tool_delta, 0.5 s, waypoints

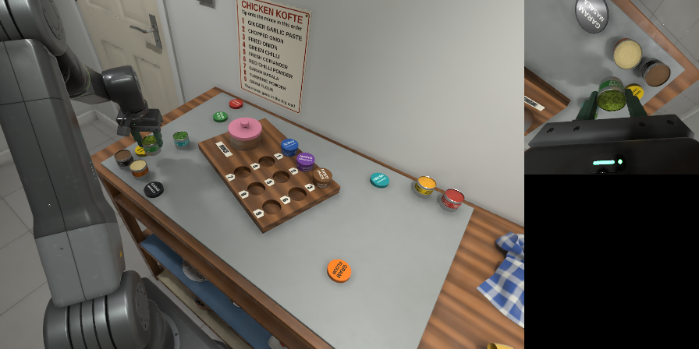R -340 604 728, 0 99 17, -100 0 0, 48. Base. Camera 701, 0 71 70, 100 0 0

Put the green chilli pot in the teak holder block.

R508324486504500515488 B500500500
